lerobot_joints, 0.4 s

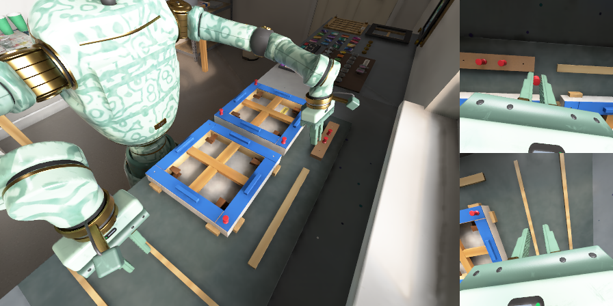R joints 121 66 -106 105 120 -97 68, 526 -361 159, 21 -1 -98, 1 -100 2, 27. L joints 92 24 -74 63 100 -100 58, 686 188 96, 27 -3 -96, -17 -99 -1, 13. Torso joints 255. Base. Camera 720 -350 562, -36 54 -76, 82 57 1
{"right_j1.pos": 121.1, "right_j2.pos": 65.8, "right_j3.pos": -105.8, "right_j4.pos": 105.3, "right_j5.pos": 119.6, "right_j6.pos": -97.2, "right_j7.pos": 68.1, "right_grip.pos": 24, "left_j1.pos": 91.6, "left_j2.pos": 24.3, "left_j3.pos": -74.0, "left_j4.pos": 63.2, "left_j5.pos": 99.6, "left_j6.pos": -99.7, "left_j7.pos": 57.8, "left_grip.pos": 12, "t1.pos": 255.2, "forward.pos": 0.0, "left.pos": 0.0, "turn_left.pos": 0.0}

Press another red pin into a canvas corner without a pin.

{"right_j1.pos": 121.1, "right_j2.pos": 65.8, "right_j3.pos": -105.8, "right_j4.pos": 105.3, "right_j5.pos": 119.6, "right_j6.pos": -97.2, "right_j7.pos": 68.1, "right_grip.pos": 24, "left_j1.pos": 89.3, "left_j2.pos": 25.1, "left_j3.pos": -73.9, "left_j4.pos": 81.4, "left_j5.pos": 103.8, "left_j6.pos": -102.6, "left_j7.pos": 52.1, "left_grip.pos": 0, "t1.pos": 255.1, "forward.pos": 0.0, "left.pos": 0.0, "turn_left.pos": 0.0}
